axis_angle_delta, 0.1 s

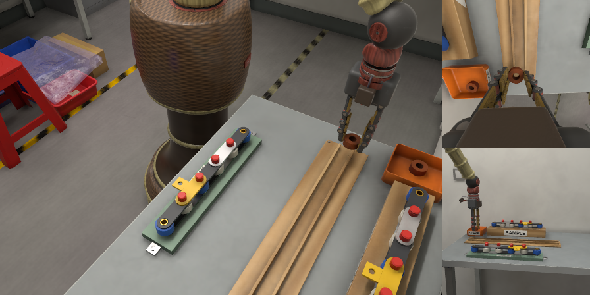R 573 -332 869, -1 0 -100, -98 19 1, 36. Base. Camera 531 -1027 1481, -27 64 -72, 93 37 -1

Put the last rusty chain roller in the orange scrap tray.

position: 5.2 -0.6 0.5; rotation: -0.23 -0.97 -0.05 0.5; gripper: 2.6
base: 0.0 0.0 0.0
